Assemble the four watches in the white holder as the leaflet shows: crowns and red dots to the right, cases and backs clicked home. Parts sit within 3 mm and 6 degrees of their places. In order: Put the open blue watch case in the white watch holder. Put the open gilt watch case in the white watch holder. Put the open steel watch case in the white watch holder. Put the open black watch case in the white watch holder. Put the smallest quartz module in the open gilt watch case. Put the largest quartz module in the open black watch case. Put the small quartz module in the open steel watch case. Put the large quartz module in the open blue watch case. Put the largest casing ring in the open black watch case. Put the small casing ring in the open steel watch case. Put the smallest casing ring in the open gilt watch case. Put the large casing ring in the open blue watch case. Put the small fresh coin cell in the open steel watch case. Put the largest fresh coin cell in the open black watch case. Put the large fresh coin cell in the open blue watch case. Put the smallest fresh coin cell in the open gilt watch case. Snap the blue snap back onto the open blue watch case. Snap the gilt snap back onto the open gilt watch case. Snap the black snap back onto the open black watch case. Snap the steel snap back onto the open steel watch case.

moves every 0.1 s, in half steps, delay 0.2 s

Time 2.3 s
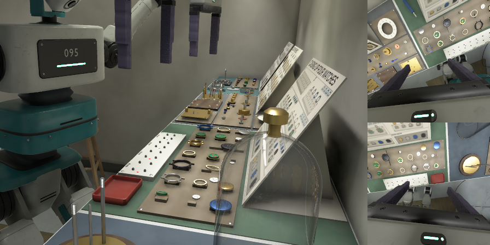C516 R482520421500600500450500414128e410467406 L517522526500600500450500414128e476472587

hold
B502500506
B508500521
B515500539
R504502502 L502502503 B519501551
B520501554
B518501548
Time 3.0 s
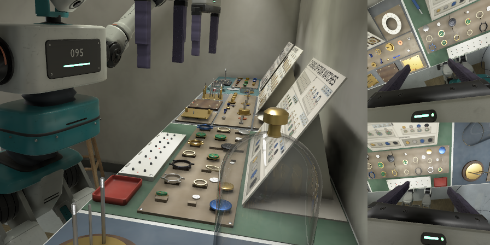C516 R493520426500600500457500410128e419467405 L518522534500600500457500410128e473472590

B513501535
B506500516
L500500497
R498498497 L499498496
hold
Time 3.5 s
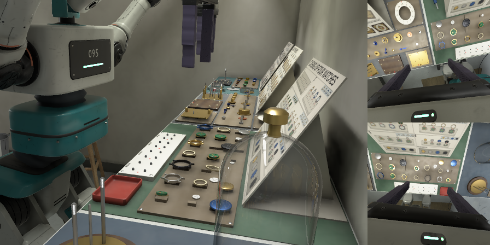C516 R508520437500600500469500405128e441467407 L520522547500600500469500405128e466472598

hold
hold
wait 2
L500502500
L501506502497498500500
L501510504496494501500
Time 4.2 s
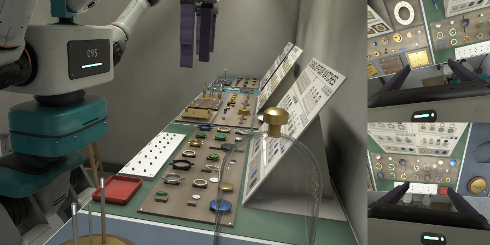C516 R508520437500600500469500405128e440467407 L519522547500600500469500405128e467472597

L501516504491492501500e493510515
L501524504487490502500e489514523
L501530504484486502500e490522527
L501536502482484503500e488528531
L502542499480482502500e488532534
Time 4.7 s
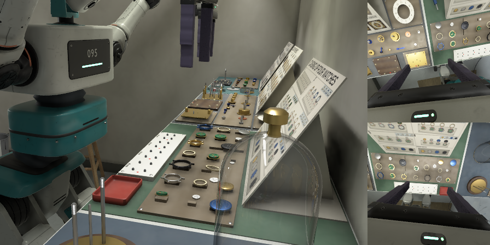C516 R508520437500600500469500405128e440466406 L520526548499600494475494403128e465474601

L499546496476480505500e485538538
L496550491473480507500e485544538
L493552483470478510500e485552541
L491552477468478511500e487560539
L489548471468478511500e487564537
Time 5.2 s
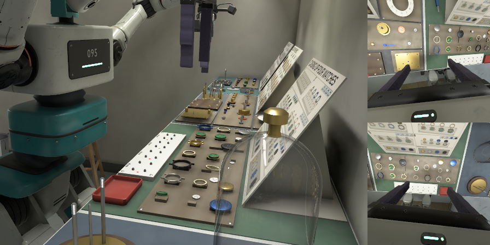C516 R508520437500600500469500405128e440467406 L519538547498596472493472404128e462484610

L488544469469480512500e488566534
L488538469469484512500e491568529
L489532471472488513500e495570524
L491526477478490511500e497564517
L493520483486496508500e503556510
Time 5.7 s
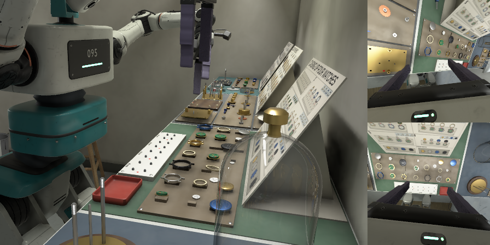C516 R508520437500600500469500405128e440467406 L516551539495583444516445418128e459502620

L495516486489500505500e509554506
L495516486494502505500e514552502
L495514484495506504500e522546499
L494514482498508504500
L495512476498510504500e532540489
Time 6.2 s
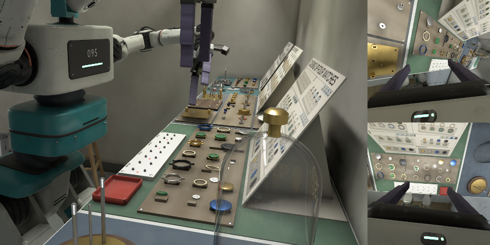C516 R508520437500600500469500405128e440467406 L514557534492573433523436427128e460518623

L493514470500512503500e538540485
L494512468503514500500e543532481
L494508465504516499500e546514479
L493506466506518498500e547508473
L494506468509518496500e546502474
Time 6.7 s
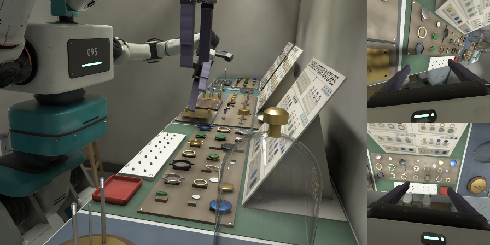C516 R508520437500600500469500405128e440466406 L513560527482573433517436425128e469529619

L496508471514516495500e546492471
L498504474515516494500e546486469
L498502477517516493500e544482468
L500502483517514490500e539474469
Re499500498 L502502486519514489500e533466471
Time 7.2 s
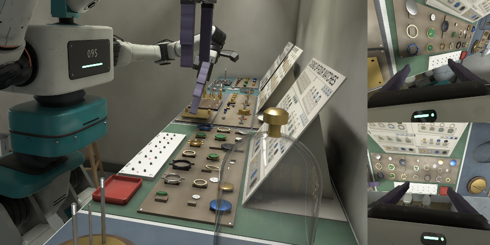C516 R508520437500600500469500405128e440467407 L511562518475580445502444417128e482528611

L504500492522512489500e530464470
L508498497521510488500e524458472
L511496502521508488500e522458472
L514494505522506486500e517458475
L516492508522506486500e514456475
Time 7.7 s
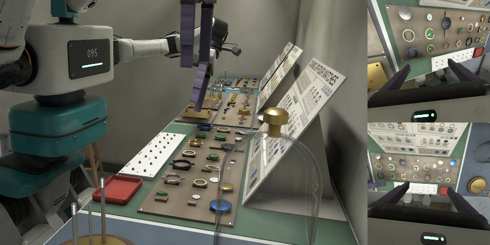C516 R508520437500600500469500405128e440467406 L512562515478591465486461409128e491519602

L515490511521504488500e509458479
L517490513518502487500e504460482
L515490514516502488500e503464483
L513488515516502488500e501466484
L514488512515500489500e499468486
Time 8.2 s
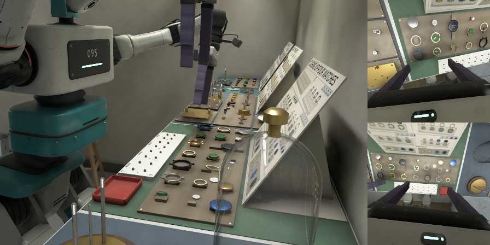C516 R508520437500600500469500405128e440467407 L516560517489598484478482404128e495508596

L511490512511500492500e499474488
L511492512510500493500e497478492
L508492511508500494500e499482491
L506494505506498495500e500488493
L504496502
